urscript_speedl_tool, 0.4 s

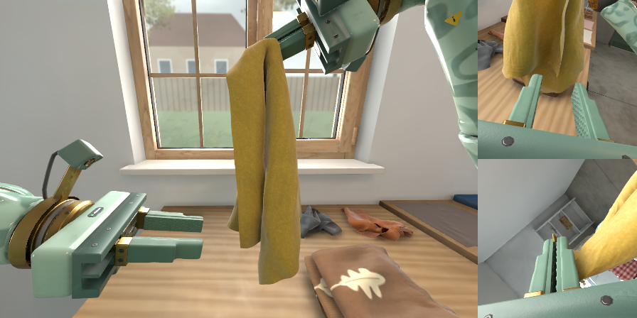R 25 -81 253, -89 39 23, 25 85 -47, 2. L -59 146 175, 96 22 20, 20 0 -98, 34. Base. Head 0 14. Camera 1179, 0 25 97, 100 0 0

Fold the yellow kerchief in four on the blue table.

speedl(in_tool([0.000, 0.000, 0.000, 0.00, 0.00, 0.00]), a=5) # right
rq_move(255) # right
speedl(in_tool([-0.001, 0.006, 0.097, 0.00, 0.00, 0.00]), a=5) # left
rq_move(176) # left
set_base([0.000, 0.000, 0.000])
set_head([0.00, 0.00])
